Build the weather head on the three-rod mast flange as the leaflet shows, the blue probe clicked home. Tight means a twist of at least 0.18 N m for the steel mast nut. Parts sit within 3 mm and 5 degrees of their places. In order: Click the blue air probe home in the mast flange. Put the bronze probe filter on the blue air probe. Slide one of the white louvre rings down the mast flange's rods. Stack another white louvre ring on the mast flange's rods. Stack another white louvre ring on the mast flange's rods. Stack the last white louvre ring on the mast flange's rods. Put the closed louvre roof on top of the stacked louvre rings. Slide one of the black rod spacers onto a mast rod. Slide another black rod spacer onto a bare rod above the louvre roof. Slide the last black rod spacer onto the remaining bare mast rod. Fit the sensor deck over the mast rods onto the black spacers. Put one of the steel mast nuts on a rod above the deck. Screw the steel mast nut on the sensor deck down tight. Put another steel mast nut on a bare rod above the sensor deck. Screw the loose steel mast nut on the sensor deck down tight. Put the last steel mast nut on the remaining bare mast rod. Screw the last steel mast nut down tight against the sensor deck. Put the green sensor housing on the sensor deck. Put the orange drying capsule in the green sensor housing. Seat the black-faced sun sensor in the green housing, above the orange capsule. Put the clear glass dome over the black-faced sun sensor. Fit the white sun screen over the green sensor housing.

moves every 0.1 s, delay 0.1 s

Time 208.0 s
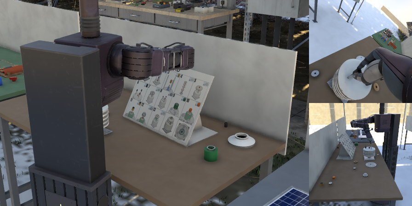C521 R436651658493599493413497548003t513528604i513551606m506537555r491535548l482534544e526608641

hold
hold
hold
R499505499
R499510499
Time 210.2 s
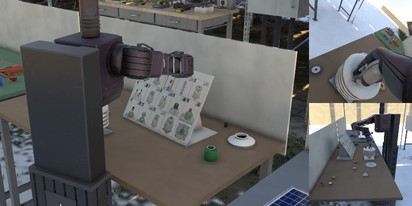C521 R436662658493599493413497548014t512521605i512558606m506537556r491534551l482534545e526616639

Rr500500502l500500503
Rl500500501
Rm499500502l500500501
R499498500r500500502
R499491500l501500501
R499483500
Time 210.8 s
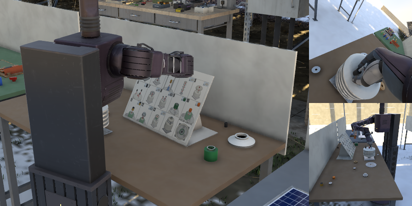C521 R436662658493599493413497548014t512521605i513558606m505537562r491534554l481533549e526615639

R499477499r500500501
R499476499l500500501
R499484500
hold
hold
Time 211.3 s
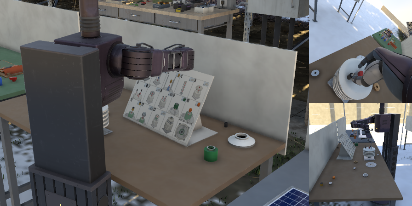C521 R436652658493599493413497548014t512521605i513558606m505537562r491534555l482533550e526609641

hold
R509497501501501499500t501499500i500501500
R519494502502501498500
R528491503503501498500
R532490504504502497500
